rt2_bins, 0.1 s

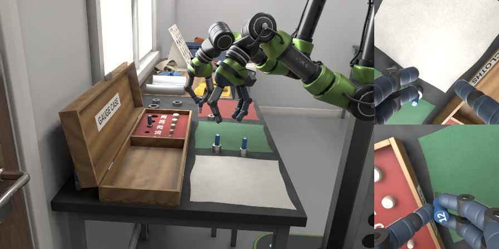R 511 -32 116, -3 0 -100, -97 23 3, 3, tips 0 -9 144, 12 11 145, -12 9 146. L 429 259 164, 0 0 -100, 87 50 0, 39, tips 0 29 146, 12 -28 147, -12 -28 147. Base. Camera 497 1101 464, 5 -93 -36, -100 -6 3

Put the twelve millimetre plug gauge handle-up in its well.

0 140 138 128 127 129 130 255 128 128 128 128 128 128 128 128 128 128 128 128 128 128 128 175 128 128 128 128 128 128 128 128 128 128 128 128
